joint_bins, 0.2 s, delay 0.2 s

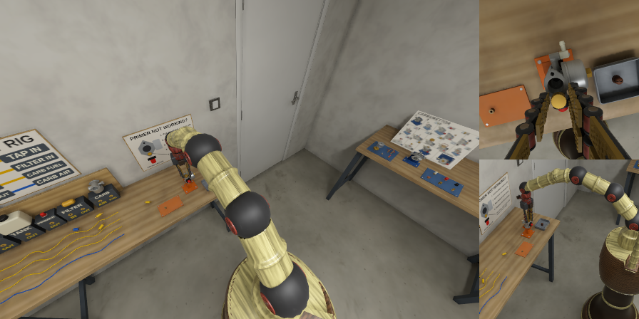R joints -1 46 19 57 0 57 -167, 789 13 1019, 0 0 -100, -21 -98 0, 27. Torso joints 347. Base. Camera 48 144 1840, 56 -42 -71, -59 -81 0

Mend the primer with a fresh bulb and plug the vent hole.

128 128 128 128 128 128 128 28 128 128 128 128
